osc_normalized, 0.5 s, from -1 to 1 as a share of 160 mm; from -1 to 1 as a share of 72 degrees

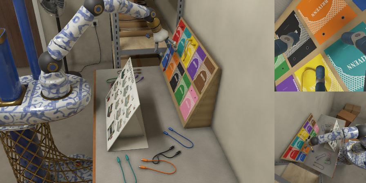R 688 216 239, 48 2 -88, 83 30 47, 76, tips 0 -46 147, 40 23 147, -40 23 147. Base. Camera 330 -1207 963, 10 81 -57, 99 -12 -1

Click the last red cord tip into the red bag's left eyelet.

[0.000, 0.000, 0.000, 0.000, 0.000, 0.000, -0.07, 0.000, 0.000, 0.000, 0.000, 0.000, 0.000, 0.000, 0.000, 0.000, -0.003, 0.589, -0.003]
